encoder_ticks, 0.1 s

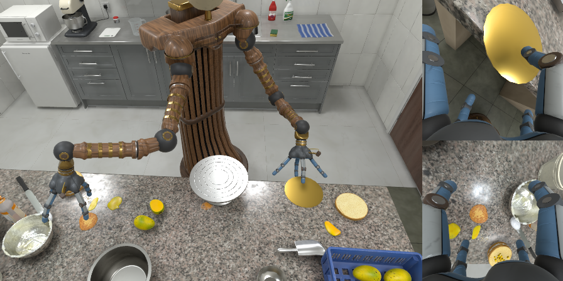R joints 42 73 67 78 -54 -90 49, 285 -1047 1081, 9 -36 -93, -94 -34 4, 195, tips 0 -110 179, 109 0 179, 0 109 179, -109 0 179. L joints 36 30 -63 96 -144 67 -12, 777 10 848, 46 -47 -75, 53 -53 66, 155, tips 0 93 180, 141 0 162, 0 -82 180, -141 0 162. Torso joints 372. Camera 1240 -949 2132, -56 43 -71, 64 77 -5
2529,2880,2808,2931,1430,1026,2603,195,0,-110,179,109,0,179,0,109,179,-109,0,179,2455,2384,1331,3137,412,2816,1906,155,0,93,180,141,0,162,0,-82,180,-141,0,162,372

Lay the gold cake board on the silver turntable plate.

2529,2879,2809,2932,1430,1026,2603,195,0,-110,179,109,0,179,0,109,179,-109,0,179,2484,2343,1331,3140,428,2735,1852,154,0,84,179,146,0,157,0,-89,179,-146,0,157,372
